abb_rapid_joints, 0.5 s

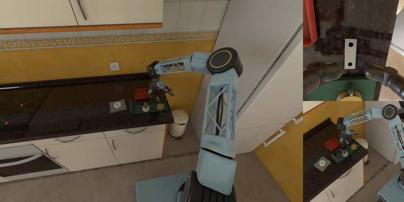R joints 32 57 57 89 121 -68 -48, 801 -2 43, 0 -14 -99, -2 -99 14, 34, tips 0 -29 159, 30 125 157, 0 27 162, -30 125 157. Torso joints 508. Camera 21 190 764, 71 -12 -70, -17 -99 0
MoveAbsJ [31.8,56.8,56.7,89.3,121.3,-68.0,-48.3], vmax, fine, tool0;
g_MoveTo 33.5;
Set_thumb [0.0,-29.4,159.4];
Set_index [30.3,124.9,156.6];
Set_middle [0.0,27.5,161.9];
Set_ring [-30.3,124.6,156.9];
Set_torso [508.2];

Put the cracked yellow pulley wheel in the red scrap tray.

g_MoveTo 152.3;
Set_thumb [0.0,-90.6,176.6];
Set_index [30.3,124.8,156.7];
Set_middle [0.0,89.9,178.7];
Set_ring [-30.3,124.6,156.8];
